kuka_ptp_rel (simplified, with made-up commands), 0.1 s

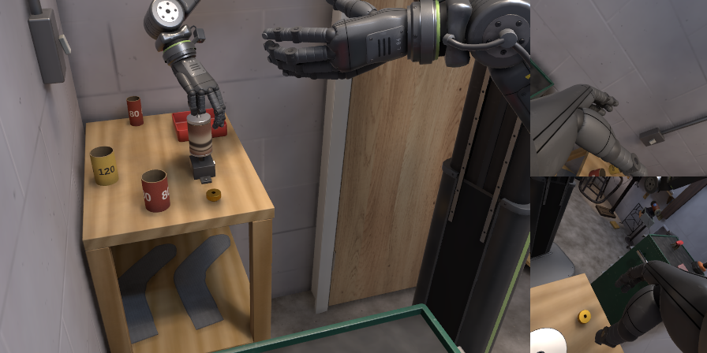R joints 83 65 -113 87 131 -60 -101, 433 -315 1040, 0 0 -100, -21 98 0, 63, tips 12 2 105, 20 77 106, 6 77 105, -8 34 56, -18 33 50. L joints 17 26 -13 135 48 -57 102, 477 57 1325, 17 -99 2, -95 -16 28, 81, tips 13 10 103, 18 -89 104, 3 -89 105, -11 -90 102, -24 -88 86. Torso joints 934. Base. Camera 811 509 1474, -45 -71 -54, -85 53 0

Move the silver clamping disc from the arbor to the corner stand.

R: PTP_REL {A1 -0.04, A2 3.12, A3 0.29, A4 0.83, A5 -0.22, A6 1.70, A7 2.39}
R: GRIP(62.9)
